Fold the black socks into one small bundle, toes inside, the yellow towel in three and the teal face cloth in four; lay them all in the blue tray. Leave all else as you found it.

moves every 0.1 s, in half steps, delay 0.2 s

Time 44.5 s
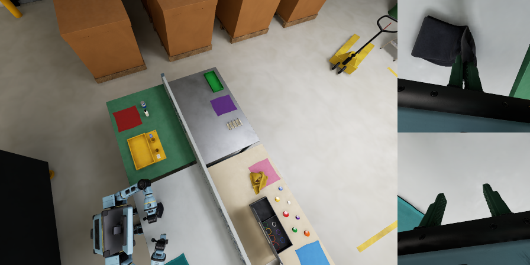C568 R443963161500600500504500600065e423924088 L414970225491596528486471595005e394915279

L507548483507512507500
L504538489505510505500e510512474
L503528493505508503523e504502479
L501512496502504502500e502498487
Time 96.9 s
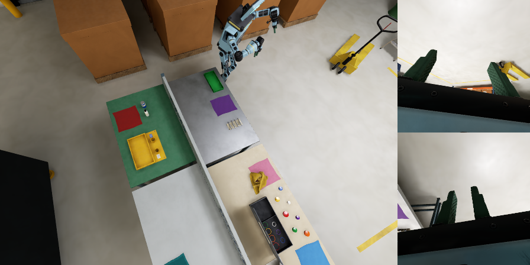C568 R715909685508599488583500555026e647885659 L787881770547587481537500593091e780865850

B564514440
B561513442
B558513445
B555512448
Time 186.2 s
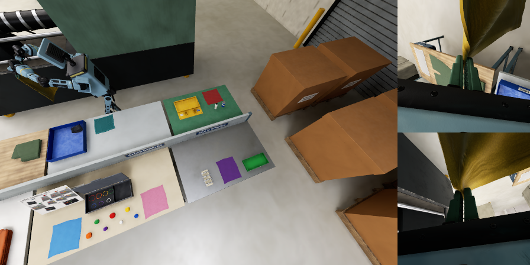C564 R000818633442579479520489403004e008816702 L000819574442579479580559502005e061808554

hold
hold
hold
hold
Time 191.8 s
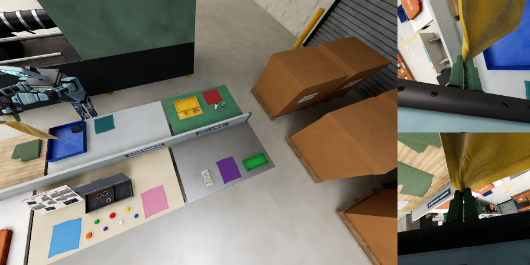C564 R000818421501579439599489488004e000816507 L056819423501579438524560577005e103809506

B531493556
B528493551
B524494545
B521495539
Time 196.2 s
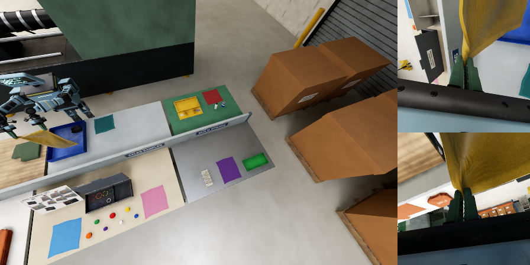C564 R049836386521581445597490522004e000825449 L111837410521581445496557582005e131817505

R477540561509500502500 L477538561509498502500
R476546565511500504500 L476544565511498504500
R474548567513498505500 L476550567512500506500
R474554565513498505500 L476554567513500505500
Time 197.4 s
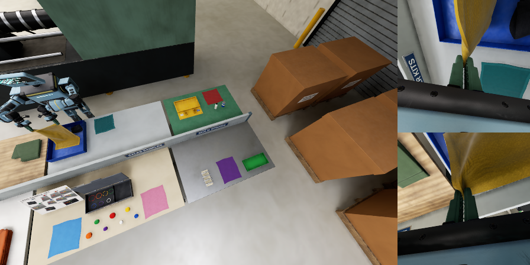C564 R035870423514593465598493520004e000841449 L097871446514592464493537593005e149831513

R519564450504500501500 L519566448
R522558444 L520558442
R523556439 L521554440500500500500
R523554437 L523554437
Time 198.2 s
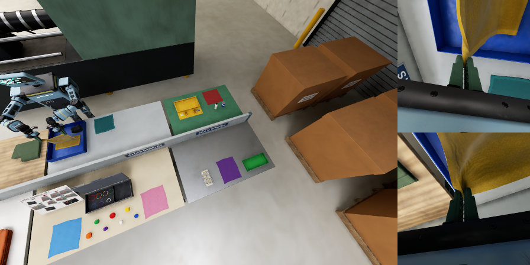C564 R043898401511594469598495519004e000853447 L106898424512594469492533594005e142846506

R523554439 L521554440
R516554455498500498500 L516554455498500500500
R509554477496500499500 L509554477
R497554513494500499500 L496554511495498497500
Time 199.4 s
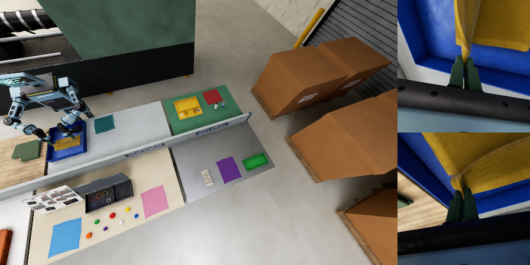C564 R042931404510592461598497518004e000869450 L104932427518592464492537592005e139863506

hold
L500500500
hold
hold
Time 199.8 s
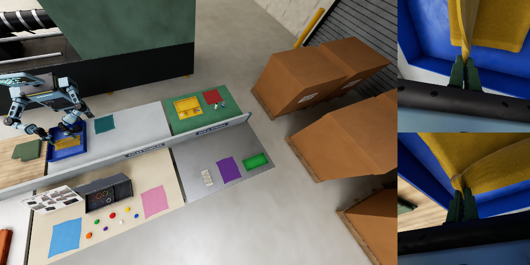C564 R040934408509591460598498518004e000871451 L103935431520591464492538592005e140864507

R500500502498500500500
hold
R500500500
hold
hold
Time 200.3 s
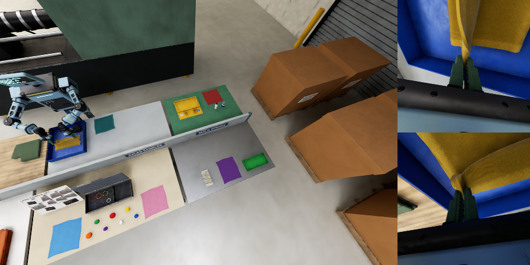C564 R040934408509591460598498518004e000871451 L103935431520591465492537592005e140864507

hold
R496508511 L496506509500500498500
R493516522498500502500 L492516520
R485524534498502502500 L490526535499498496500
R483528543497502503500 L486530544499498496500
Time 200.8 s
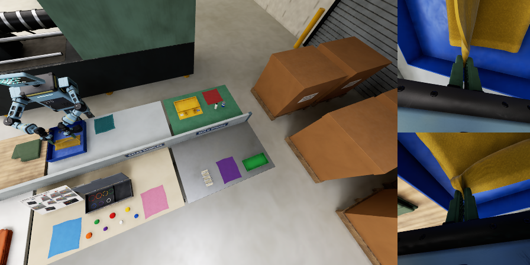C564 R040935409509591460598498518004e000871451 L102935432520591464493538592005e140864507

R484534545497502503500 L483532543499498496500
R485536540497502503500 L484532538499498496500
R487536534497502503500 L485534534499498496500
R488536529497502503500 L490534529499498496500
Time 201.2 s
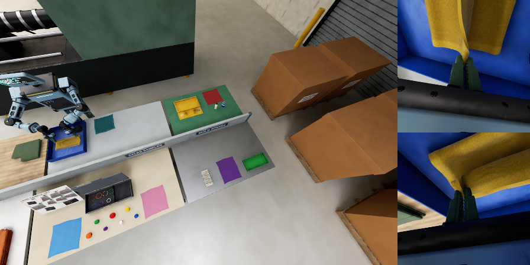C564 R037942418506590457599501516004e000875453 L099942441524590464492539592005e141868509

R491528525 L493528524499498496500
R494520518498500502500 L493520516
L495508507500500498500
R498504502
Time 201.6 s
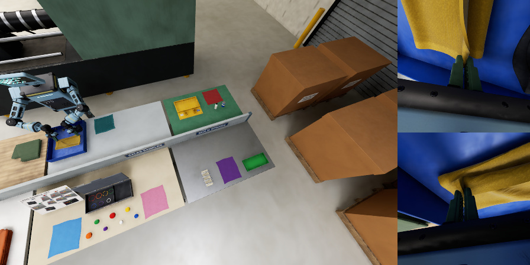C564 R034949424505589455599503515004e000879455 L097949447526589464492540592005e140872510

R500500500
hold
hold
R500500500500500500521 L500500500500500500520
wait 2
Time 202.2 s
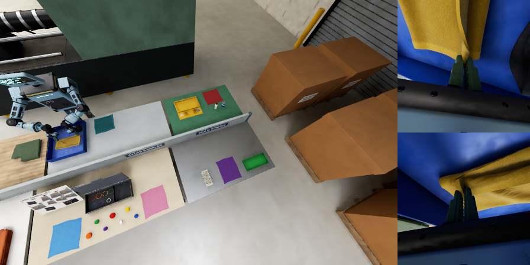C564 R034949425504589455599503515004e000879455 L096949448527589464493540592005e140873510

hold
hold
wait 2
R497492507504500499500 L498488502503500503500
R493484516508498498500 L497474507508502506500
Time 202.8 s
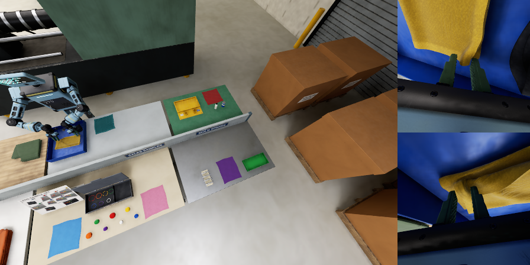C564 R034949425504589455599503515025e000879455 L096949448527589464493540592025e140873510

R491472523510498498500 L498456509510504510500e519466502
R490462527514498497500 L496446511513504513500
R494444518518496498500 L495442515514502515500
R497432507522496499500 L492444518514502515500
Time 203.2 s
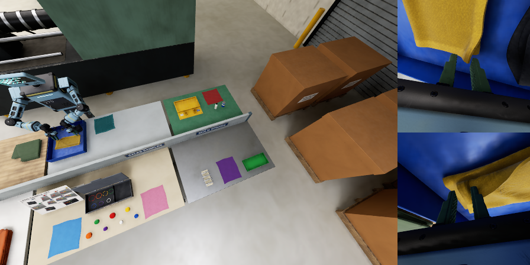C564 R033946428505591460599501516025e000878455 L096944449522592467492535593025e142869510

R502426502522500499500 L496442517513502513500
R506430499522508499505 L498448517513500513506
R520452497520530497500 L508464508513494511500
R534476496518554496507 L519482502512490508506
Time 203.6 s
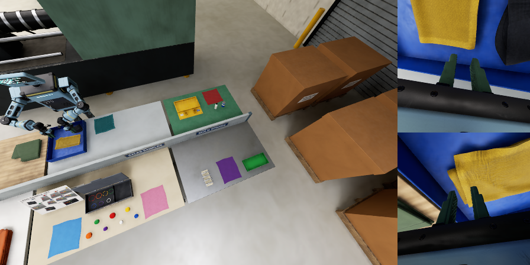C564 R032932431507596474598497518025e000870453 L095931452511597477491525596025e147862512

R543492498516572496500 L528492498512486506500
R549496497514580497504 L532496495512484506504
R551500499512582497500 L532498495512484508500
R549500499513582495503 L530500495512484508503
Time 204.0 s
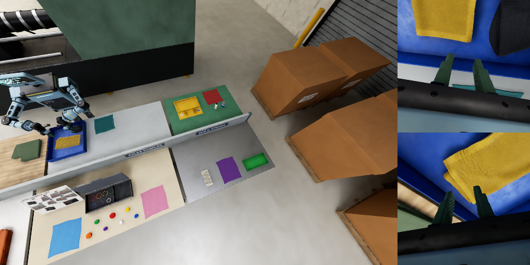C564 R038925430503599485598494481035e000869451 L098926453506599486482515597035e150860514

R549500499513582495500 L529500493512482506500
R549500499511578495500 L529498493509484504500
R541500501510564498500 L524498497507486505500
R529500500508546498500 L518500498507490503500
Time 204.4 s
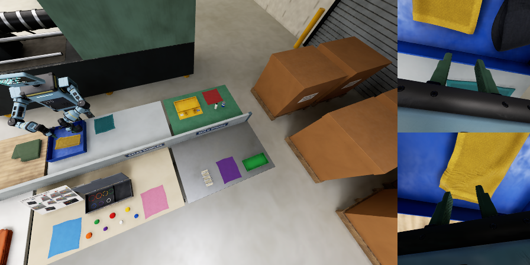C564 R049925430499600495568497427042e000872450 L105926452502600495469505595042e151860515

R516500498503524497500 L510500498
R504500499
R498500500500502500500
hold
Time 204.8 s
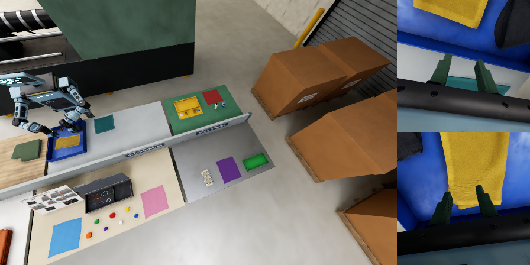C564 R056925430500600501538501408042e000874451 L109926452500600500462500593042e151860515

hold
L500500500500500502500
B500502500
B500505500
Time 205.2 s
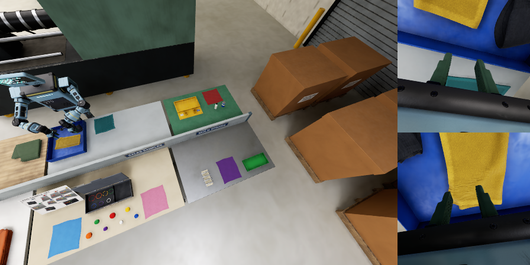C564 R056925430500600501537501407042e000874451 L109926452500600500463500593042e151860515

R502500500 B500508500
B500511500
B501515500
B501518500
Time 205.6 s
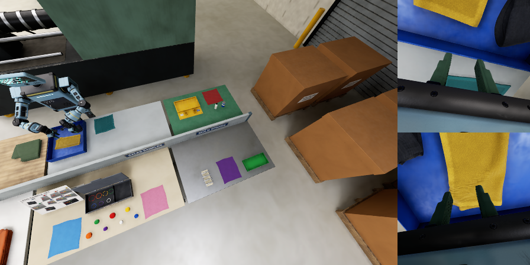C564 R058925431500600501537501407042e000874452 L111925452500600500463500593042e153860516

B501521500
B501524500
B501527500
B500529500
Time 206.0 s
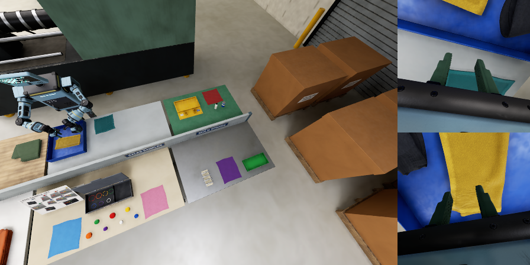C564 R064925432500600501537501407042e000874454 L117926454500600500463500593042e160860518

B501531500
B501533500
B501534500
B501536500
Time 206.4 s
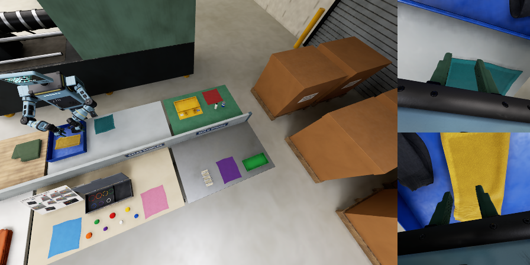C564 R075925436500600501537501407042e003874458 L128926458500600500463500593042e172860522

B501537500
B501538500
B502539500
B502539500
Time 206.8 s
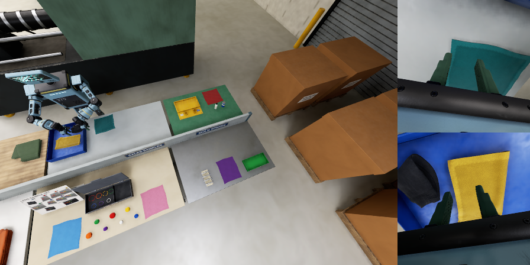C564 R092925442500600501537500407042e018874463 L145925464500600500463500593042e187860527

B501539500
B501538500
B501537500
B501537500
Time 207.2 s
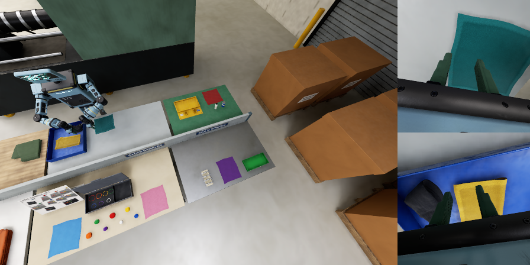C564 R108925447500600501537501407042e034874469 L161926469500600500463500593042e203860533

B501536500
B501534500
B501532500
B501530500
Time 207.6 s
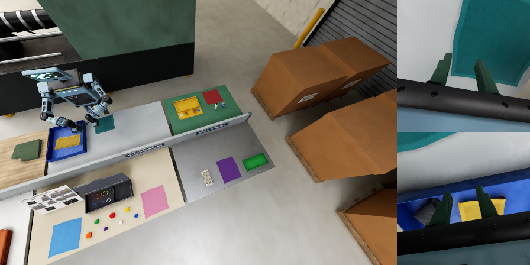C564 R123925453500600501537501407042e049874474 L176926474500600500463500593042e218860538

B501528500
B501525500
B501523500
B501520500
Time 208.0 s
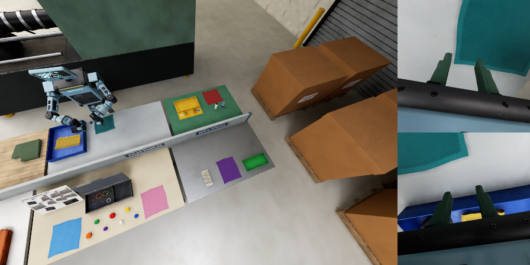C564 R136925457500600500537500407042e062874478 L189926479500600500463500593042e231860542

B501517500
B500514500
B500510500
B500507500
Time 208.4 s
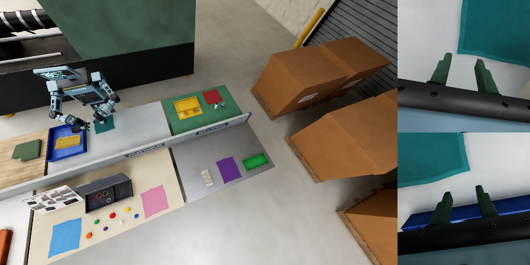C564 R145925460500600500537500407042e070874481 L198926482500600500463500593042e240860545

hold
hold
hold
R500516500 L500516500
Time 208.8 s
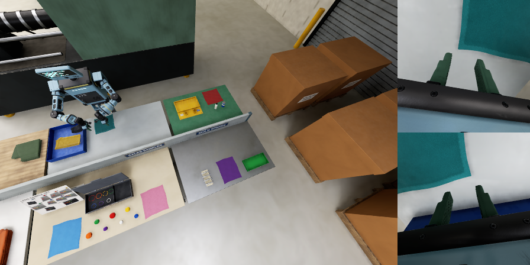C564 R148925461500600500537500407042e073874482 L201926483500600500463500593042e243860546

R502534500 L502534502
R505554497500498500500 L505554503500498500500
R507564494 L506566501
R505572497 L506574501
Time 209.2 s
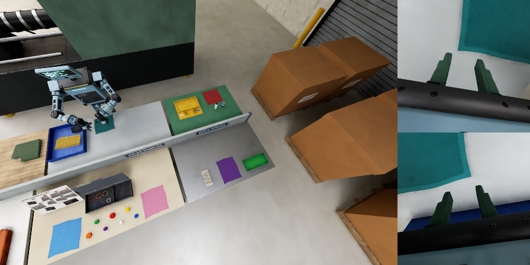C564 R148929461500600501537501407042e074875483 L201929483500600500463500593042e242862546

R503574497 L504572501
R505570497500498500500 L504568501500498500500
R505564497 L504566501
R502552498 L504554501
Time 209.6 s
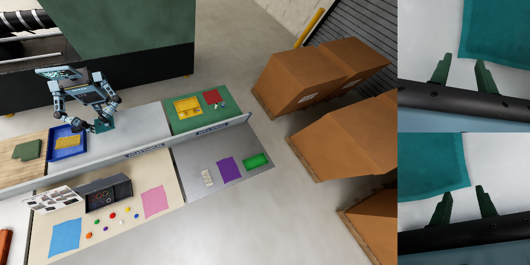C564 R149944460500600501538501408042e076881485 L202944483500600500462500592042e240869547

R502538500498500498500 L500540500
R500526500 L500526500
R498518502500500500485 L500516500500500498485
R497508507 L497508507
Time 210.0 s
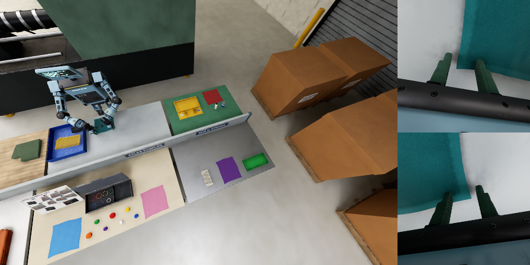C564 R150955460500600500539500408042e079885488 L203956483500600501461499592042e237875547

R494508512500500500474 L495506515500500500472
R493506514 L496506517
R491506514 L497506515
L496506511
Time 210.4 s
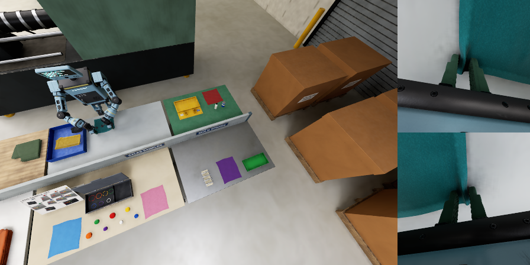C564 R149957461500600500539500408020e079886489 L202958484500600500461500592020e237876547

hold
hold
R497506503500500502494 L501506504500500500494
R497506503500500502494 L501506504500500500494
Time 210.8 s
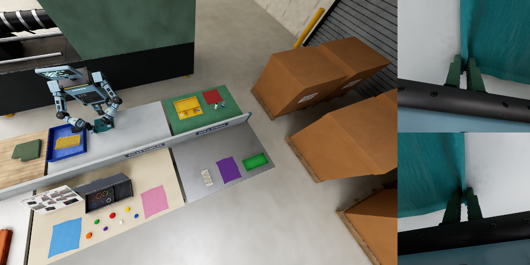C564 R148957463500600500539500408012e077887488 L201958487500600500461500592012e238876548

R498506500500500500500 L502506502
hold
hold
R498506500500500500490 L502506502502500500490
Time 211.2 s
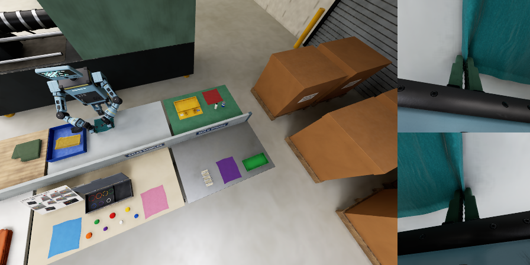C564 R148957463500600500539500408005e077887488 L201957487500600500461500592006e238876548

hold
hold
R498508500500500502500
hold
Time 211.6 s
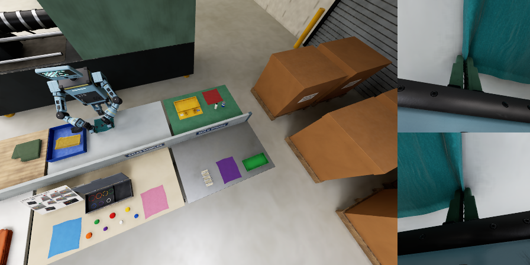C564 R148957463501600500539500408004e076887488 L201957487500600500461500592005e238876548

hold
R495486505496500499500 L498488509495500497500
R491464514493500497500 L495466515493500495500
R486440528488500494500 L490440529488500494500
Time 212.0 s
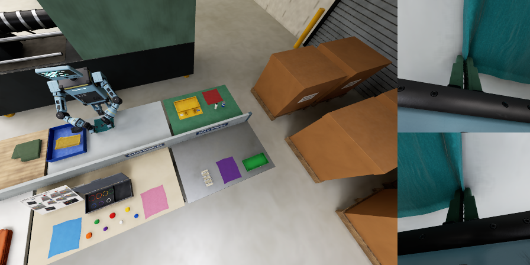C564 R148957463500600500539500408004e077887488 L201957487500600500461500592004e238876548

R483426541487500495500 L485426540487500495500
R476430555487500495500 L478432556486500493500
R471444568487500495500 L474446567486500493500
R464460578487500495500 L470462577486500493500
